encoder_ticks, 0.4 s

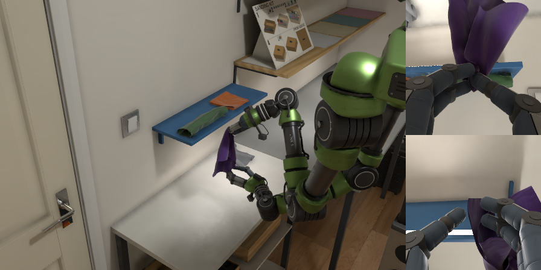R joints -44 5 66 -97 -88 25, 573 -35 165, 99 -2 14, 2 100 0, 17, tips 0 -18 146, 12 17 147, -12 16 147. L joints -41 14 124 -65 -108 -81, 542 22 384, 72 -6 -69, 15 99 6, 0, tips 0 6 143, 12 -7 145, -12 -8 145. Torso joints 715. Camera -189 1071 1093, 55 -67 -50, -76 -64 1
1548,2102,2793,942,1048,2336,17,0,-18,146,12,17,147,-12,16,147,1577,2213,3461,1304,822,1129,0,0,6,143,12,-7,145,-12,-8,145,715

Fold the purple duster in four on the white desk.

1560,2114,2779,938,1058,2339,15,0,-17,146,12,15,147,-12,16,147,1577,2213,3461,1304,822,1129,0,0,1,141,12,-4,143,-12,-4,143,715
